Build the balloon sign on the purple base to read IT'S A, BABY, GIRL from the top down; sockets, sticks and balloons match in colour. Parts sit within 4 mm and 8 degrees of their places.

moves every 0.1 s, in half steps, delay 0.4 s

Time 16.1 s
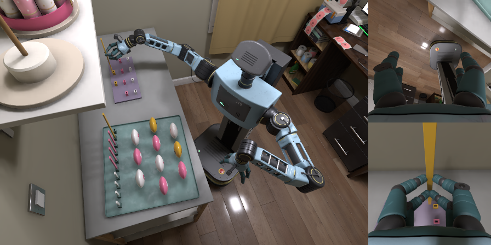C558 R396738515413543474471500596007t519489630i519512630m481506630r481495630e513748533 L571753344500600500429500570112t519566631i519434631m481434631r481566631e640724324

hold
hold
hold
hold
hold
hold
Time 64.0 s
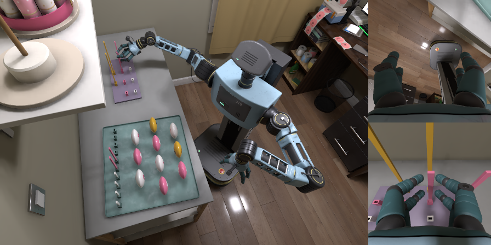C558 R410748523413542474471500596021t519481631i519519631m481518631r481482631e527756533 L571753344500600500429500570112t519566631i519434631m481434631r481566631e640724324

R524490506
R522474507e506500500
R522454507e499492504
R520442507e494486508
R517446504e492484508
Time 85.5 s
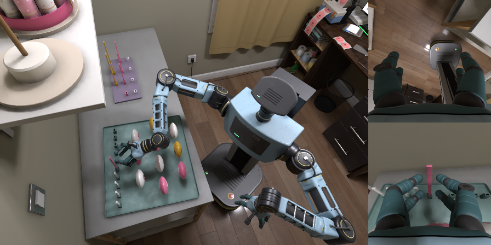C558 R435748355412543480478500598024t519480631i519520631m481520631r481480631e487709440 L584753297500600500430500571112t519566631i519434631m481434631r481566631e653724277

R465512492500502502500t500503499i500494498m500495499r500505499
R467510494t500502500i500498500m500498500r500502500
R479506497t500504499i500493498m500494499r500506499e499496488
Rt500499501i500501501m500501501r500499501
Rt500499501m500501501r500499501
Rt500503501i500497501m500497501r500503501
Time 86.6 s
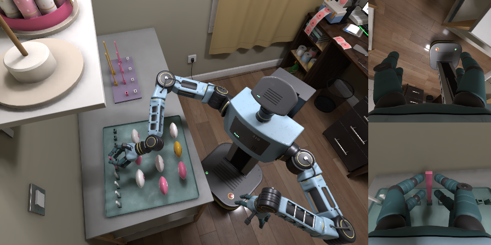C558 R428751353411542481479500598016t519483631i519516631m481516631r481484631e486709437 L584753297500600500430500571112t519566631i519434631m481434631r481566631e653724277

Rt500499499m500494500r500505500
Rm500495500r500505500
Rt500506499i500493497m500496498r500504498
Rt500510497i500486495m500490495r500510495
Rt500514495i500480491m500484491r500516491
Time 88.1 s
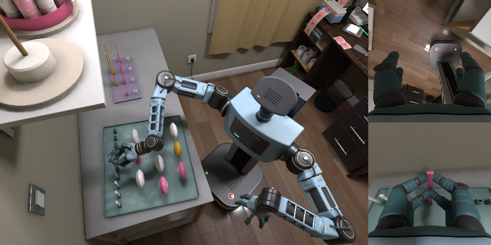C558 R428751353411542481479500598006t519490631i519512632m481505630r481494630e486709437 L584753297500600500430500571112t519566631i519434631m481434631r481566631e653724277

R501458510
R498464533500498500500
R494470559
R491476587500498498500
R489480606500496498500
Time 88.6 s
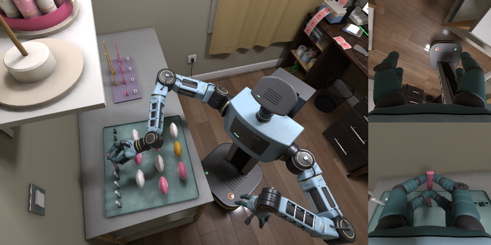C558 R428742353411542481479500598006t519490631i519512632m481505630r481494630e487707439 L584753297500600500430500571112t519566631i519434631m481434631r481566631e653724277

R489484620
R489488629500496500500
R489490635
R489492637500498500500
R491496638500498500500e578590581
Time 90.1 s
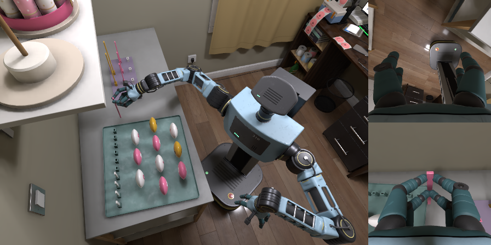C558 R423735429414543475472500596006t519490631i519512632m481505630r481494630e523744485 L584753297500600500430500571112t519566631i519434631m481434631r481566631e653724277

R503508617e529516501
R503508600500502502500
R504506583
R504504559
R503502536500500502500
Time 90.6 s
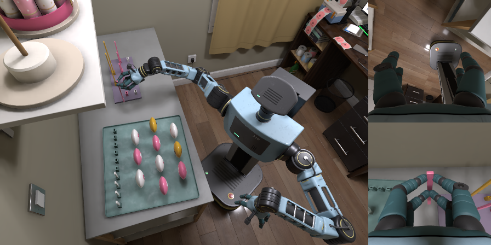C558 R423737458413543474472500596006t519490631i519512632m481505630r481494630e535751488 L584753297500600500430500571112t519566631i519434631m481434631r481566631e652725277

R502500516
hold
hold
hold
hold
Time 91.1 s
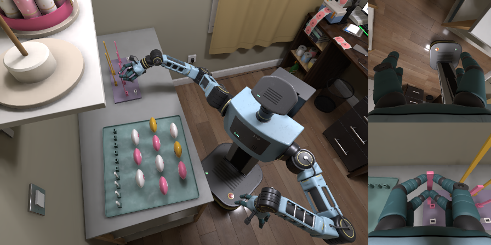C558 R423739473413542474472500596006t519490631i519512632m481505630r481494630e538752488 L584753297500600500430500571112t519566631i519434631m481434631r481566631e652724277

hold
R503498497
Rt500511496i500479490
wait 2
R503506512500500498500
R503512520
R505510519
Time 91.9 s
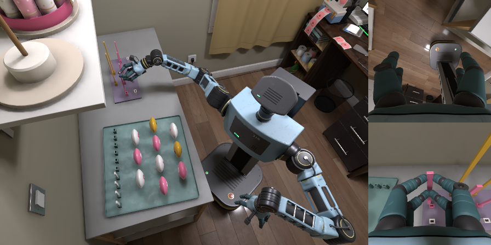C558 R423739473413542475472500596006t519490631i519512632m481505630r481494630e538752488 L584753297500600500430500571112t519566631i519434631m481434631r481566631e652724277

hold
hold
hold
hold
R500502500
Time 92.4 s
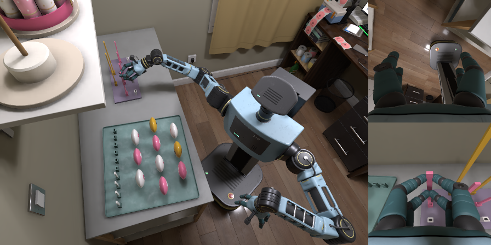C558 R424740475413543474472500596006t519489631i519511632m481505630r481494630e539753488 L584753297500600500430500571112t519566631i519434631m481434631r481566631e652724277

R500506500500498500500
R500508500
R502510501e501510496
R504512501
R504512499
R503512497
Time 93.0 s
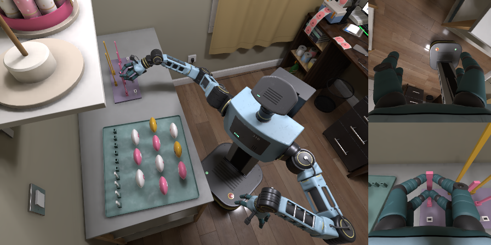C558 R423741476413543474472500596006t519489631i519511632m481505630r481494630e539753488 L584753297500600500430500571112t519566631i519434631m481434631r481566631e652724277

R503510497
R504512499
R506512499t500513494
R506512499
R504512499
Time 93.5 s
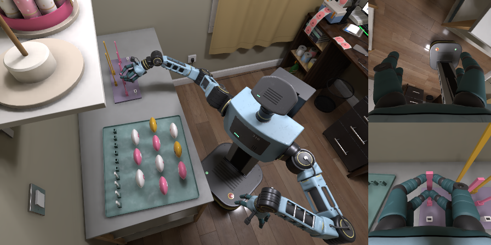C558 R424744476414543474471500596006t519489631i519511632m481505630r481494630e540754487 L584753297500600500430500571112t519566631i519434631m481434631r481566631e652724277

R502510500t500509497i500486494m500489495r500511495
R502506500t500502499i500496498m500497498r500503498
Rt500498500i500501500m500501500r500499500
Rt500497500i500503500m500503500r500497500
Rt500495500i500505500m500506500r500494500
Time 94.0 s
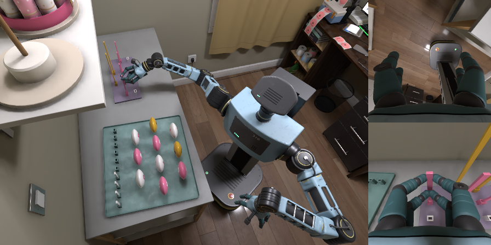C558 R424747475414543474471500596006t519489631i519511632m481505630r481494630e541755487 L584753297500600500430500571112t519566631i519434631m481434631r481566631e652724277

Rt500492499i500508499m500511500r500490500
Rt500495499i500505499
Rt500498500i500502499
Rm500504500r500497500
hold
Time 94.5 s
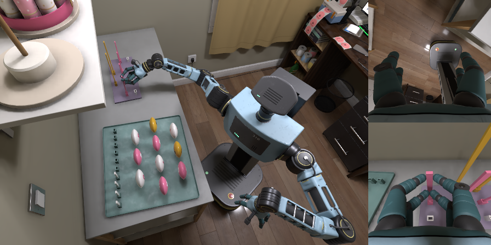C558 R424748475414543474471500596013t519486631i519515632m481508631r481491631e541756487 L584753297500600500430500571112t519566631i519434631m481434631r481566631e652724277

hold
R509498502t500499500i500501500m500502500r500498500
R516498504
R523500509
R529498509e520512497
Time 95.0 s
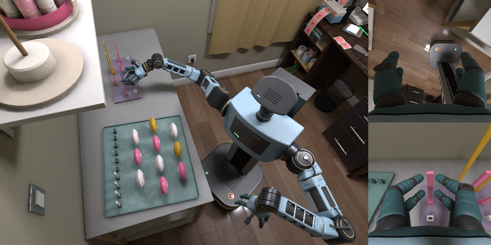C558 R424748475414543474471500596022t519481631i519519631m481518631r481482631e541756487 L584753297500600500430500571112t519566631i519434631m481434631r481566631e652724277

R532494498501500498500e520510497
R534490479502500493500
R532488447503498487500
R528488417502498485500e497480511
R522490391504498483500e480478509
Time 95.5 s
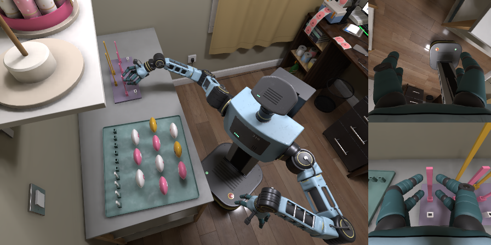C558 R427748476414543474471500596023t519480631i519520631m481520631r481481631e544757487 L584753297500600500430500571112t519566631i519434631m481434631r481566631e652725277

R518492374504496483500e465474509
R512496367504496483500e452466508
R509500364502498485500e441464503
R507504364503498487500e429464495
R505504365503500489500
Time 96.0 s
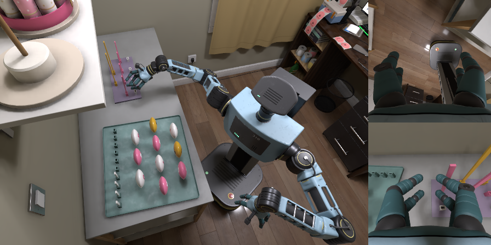C558 R433746464418551474471501596024t519480631i519520631m481520631r481480631e545754488 L584753297500600500430500571112t519566631i519434631m481434631r481566631e652725277

R505506365503500489500
R505508365503500489500
R505510365503500489500
R506510367503502489500
R505510365502502491500
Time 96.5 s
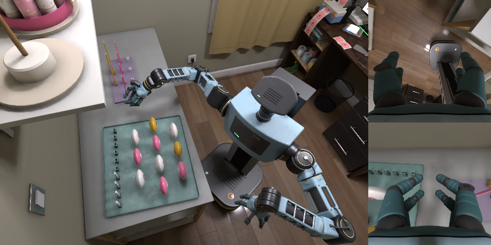C558 R435747433424561475470501595024t519480631i519520631m481520631r481480631e532747488 L584753297500600500430500571112t519566631i519434631m481434631r481566631e652724277

R507512364502502491500
R507512364502502491500
R508512366502502491500
R508512366502502491500e430420388
R510512366502502493500e440428377
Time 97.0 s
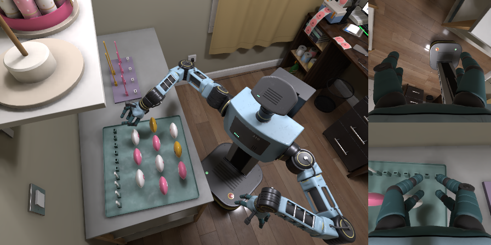C558 R435750403429567479471501596024t519480631i519520631m481520631r481480631e510731480 L584753297500600500430500571112t519566631i519434631m481434631r481566631e652724277

R510510366502502493500e453436370
R510512366500502494500e464452365
R509514364500502494500e477462357
R511514363500502494500
R513514365500502494500
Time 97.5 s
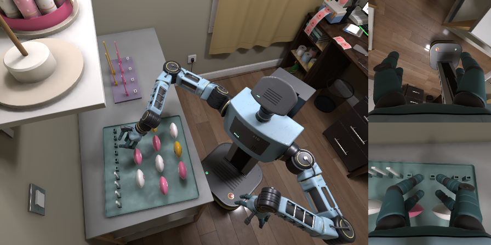C558 R436753373434572482474500596024t519480631i519520631m481520631r481480631e492713458 L584753297500600500430500571112t519566631i519434631m481434631r481566631e652725277

R514514367500502494500
R516516366499502494500
R516518368499502494500
R517518378
R515516395
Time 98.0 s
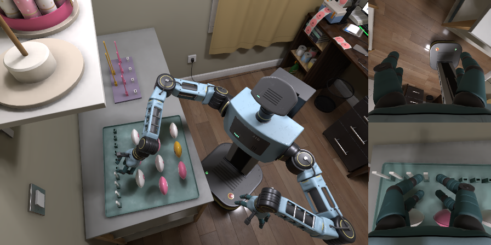C558 R438757343437576485476499597024t519480631i519520631m481520631r481480631e486705426 L584753297500600500430500571112t519566631i519434631m481434631r481566631e653724277

R510512425498500499500
R505508455
R501502481
R499500494498500500500
hold
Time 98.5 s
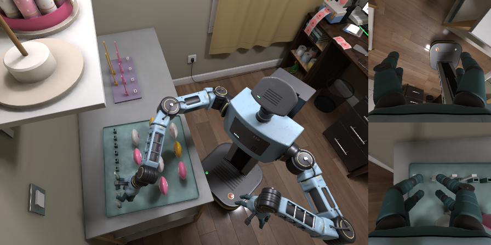C558 R441761315440579487478499598024t519480631i519520631m481520631r481480631e493709396 L584753297500600500430500571112t519566631i519434631m481434631r481566631e653724277

hold
hold
R501498504
hold
R499502504
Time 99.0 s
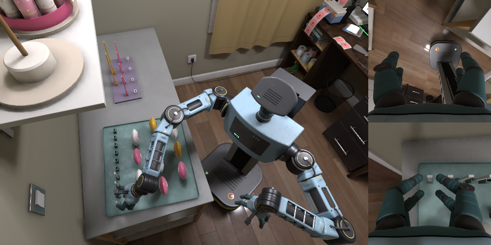C558 R442762309440579487478500598024t519480631i519520631m481520631r481480631e496712389 L584753297500600500430500571112t519566631i519434631m481434631r481566631e653724277

R497510503
R494522501
R492532500
R492534502t500503499i500497499m500497499r500503499
R494528501t500506498i500491497m500491497r500509497
R497518503t500503499i500497499m500497499r500503499
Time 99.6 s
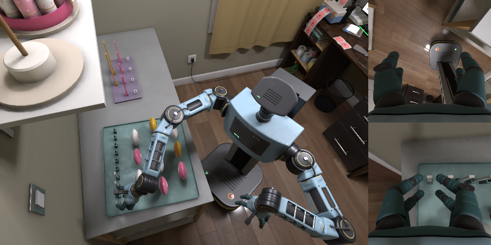C558 R441764309440579486478500598024t519480631i519520631m481520631r481480631e496712390 L584753297500600500430500571112t519566631i519434631m481434631r481566631e653724277

R499508502t500505499i500492498m500491498r500508498
Rt500498501i500503502m500503502r500496502
Rr500496502
Rt500502501i500499502m500499502r500500502
hold
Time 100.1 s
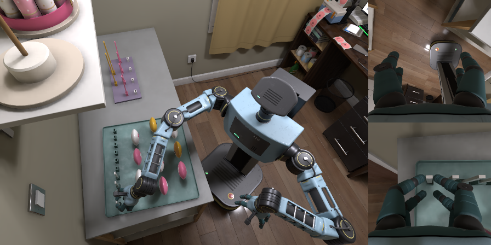C558 R439770308440579486478500598014t519484630i519515629m481515629r481486629e496716388 L584753297500600500430500571112t519566631i519434631m481434631r481566631e653724277

Ri500496500r500504500
Rt500504500i500495500m500495500r500505500
Rt500499500i500499500m500495500r500505500
Rt500499500m500495500
Rm500495500r500505500
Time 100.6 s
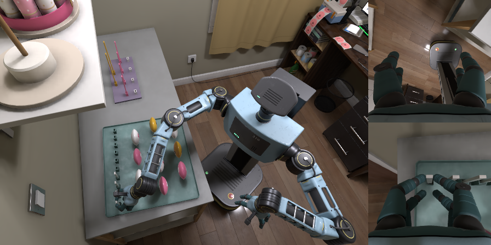C558 R439770308440579486478500598011t519486631i519514631m481513631r481486631e497716388 L584753297500600500430500571112t519566631i519434631m481434631r481566631e653724277

Rm500495500r500505500
Rr500505500
Rt500504498i500493497m500494497r500505497
Rt500509497i500486495m500488494r500511494
Rt500512495i500481491m500483490r500516490
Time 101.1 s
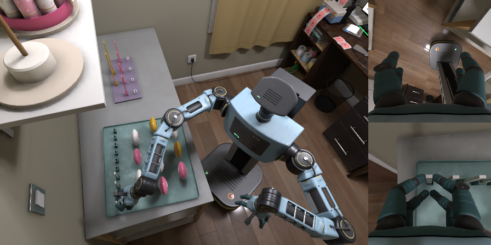C558 R439770308440579486478500598011t519486631i519513631m481507631r481492631e496716388 L584753297500600500430500571112t519566631i519434631m481434631r481566631e653724277

Ri500483492r500516491
Ri500483492m500484491
hold
hold
hold
hold
R500500506
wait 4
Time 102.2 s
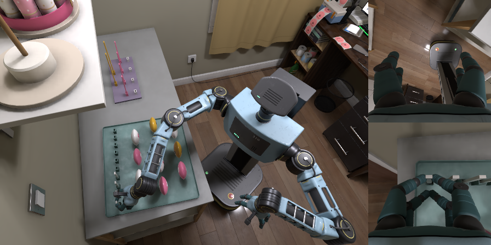C558 R439770308440579486478500598007t519488630i519511631m481505631r481494630e496716388 L584753297500600500430500571112t519566631i519434631m481434631r481566631e653724277

R500486502
R501474504
R500462502
R500456502
R505452503
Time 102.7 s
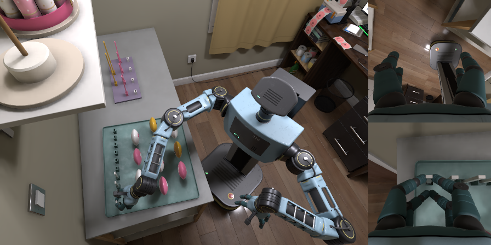C558 R439770309440579486478500598007t519488630i519511631m481505631r481494630e496716389 L584753297500600500430500571112t519566631i519434631m481434631r481566631e653724277

R512452507
R530456511
R543462516
R543474516
R534484514
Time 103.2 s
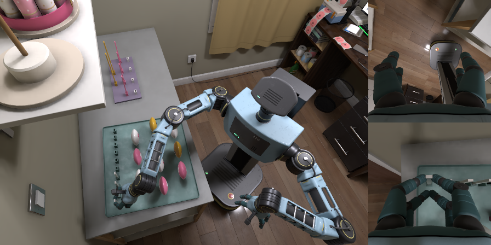C558 R439761309440579486478500598007t519488630i519511631m481505631r481494630e496713389 L584753297500600500430500571112t519566631i519434631m481434631r481566631e653724277

hold
hold
hold
hold
B498497500
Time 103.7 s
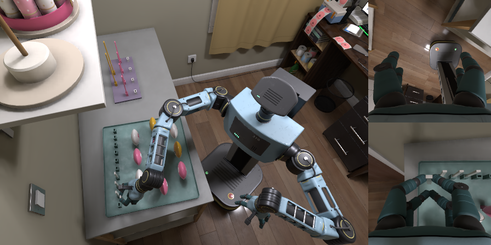C558 R447755311440579486478500598007t519488630i519511631m481505631r481494630e495707394 L584753297500600500430500571112t519566631i519434631m481434631r481566631e653724277

B493487500
R501498506 B485474501
B478462501
B474454501
B472451501
B473453501
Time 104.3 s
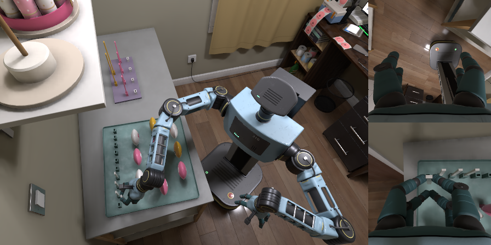C558 R447755312440579487478500598007t519488630i519511631m481505631r481494630e494707397 L584753298500600501430499571112t519566631i519434631m481434631r481566631e652724279

B477459500
B483470500
B490483500
hold
hold
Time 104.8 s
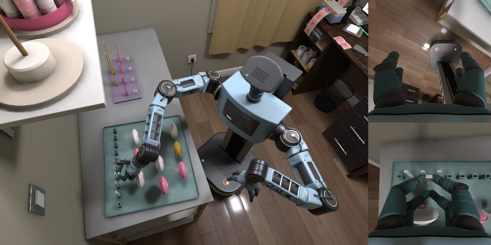C558 R440755340440579486478500597007t519488630i519511631m481505631r481494630e487707422 L577753326500600500430500571112t519566631i519434631m481434631r481566631e646724305

hold
hold
hold
hold
hold
